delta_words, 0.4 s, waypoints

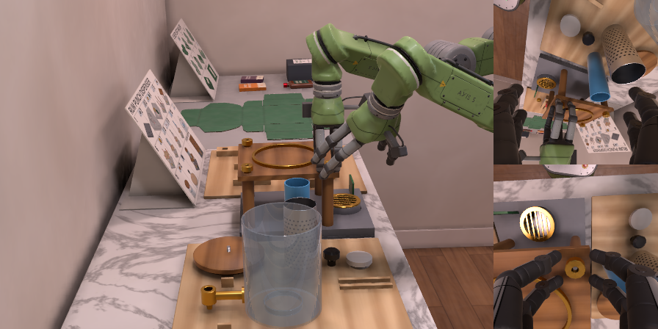R 155 523 1404, 0 100 0, -3 0 -100, 34, tips 18 -25 147, 18 25 146, -18 25 147, -18 -25 146. L 188 455 1230, -24 82 52, -91 0 -42, 126, tips 18 74 146, 18 -74 147, -18 -74 147, -18 74 146. Base. Camera 697, -1 35 94, 100 4 0

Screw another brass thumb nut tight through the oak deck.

R left 4 down 1 near 6 ccw 52 close 1t500500500i500500500m500500500r500499500 L left 1 away 1 tipaway 0t500499501i500500500m500500500r500500500 B500500500
